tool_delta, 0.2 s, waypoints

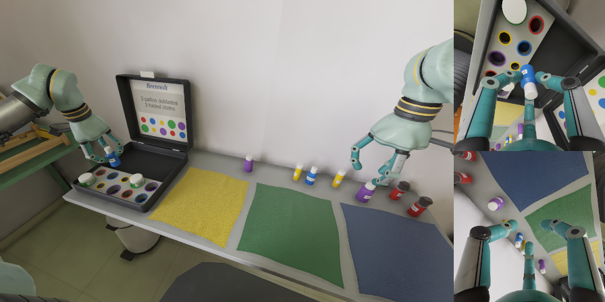R 362 295 316, 0 100 0, -98 0 -20, 45, tips 0 -31 147, 27 15 147, -27 15 147. L -388 350 460, 6 98 17, -67 -8 74, 24, tips 0 20 146, 18 -10 146, -18 -10 146. Base. Head 20 36. Camera 476, 0 59 81, 100 0 0

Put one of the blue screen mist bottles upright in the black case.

R500500500t500500500i500500500m500500500 L528514527500500500485t500489495i487508493m513508494
